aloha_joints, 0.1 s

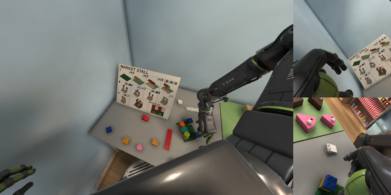R joints -45 130 -11 123 -54 52 27, 177 -381 97, 0 -1 -100, -98 20 0, 71, tips 15 -13 123, 16 104 124, 6 44 74, -10 40 66, -21 39 59. L joints 54 133 -110 135 23 58 29, 198 302 271, 55 -54 -64, -45 46 -77, 42, tips 15 -18 124, 24 -76 126, 6 -75 125, -10 -40 66, -21 -39 59. Torso joints 413. Base. Head -19 51. Camera 92 -24 637, 60 -21 -77, -32 -95 0
[0.949, 2.321, -1.927, 2.351, 0.405, 1.010, 0.499, 0.44, 0.015, -0.018, 0.124, 0.024, -0.076, 0.126, 0.006, -0.075, 0.125, -0.010, -0.040, 0.066, -0.021, -0.039, 0.059, -0.780, 2.275, -0.194, 2.146, -0.939, 0.902, 0.478, 0.74, 0.015, -0.013, 0.123, 0.016, 0.104, 0.124, 0.006, 0.044, 0.074, -0.010, 0.040, 0.066, -0.021, 0.039, 0.059, 0.413, 0.000, 0.000, 0.000, -0.330, 0.885]

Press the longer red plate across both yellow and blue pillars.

[0.949, 2.322, -1.927, 2.352, 0.405, 1.010, 0.499, 0.44, 0.015, -0.018, 0.124, 0.024, -0.076, 0.126, 0.006, -0.075, 0.125, -0.010, -0.040, 0.066, -0.021, -0.039, 0.058, -0.729, 2.202, -0.213, 2.099, -0.898, 0.942, 0.544, 0.74, 0.015, -0.013, 0.123, 0.016, 0.106, 0.124, 0.006, 0.044, 0.074, -0.010, 0.040, 0.065, -0.021, 0.039, 0.059, 0.413, 0.000, 0.000, 0.000, -0.330, 0.885]
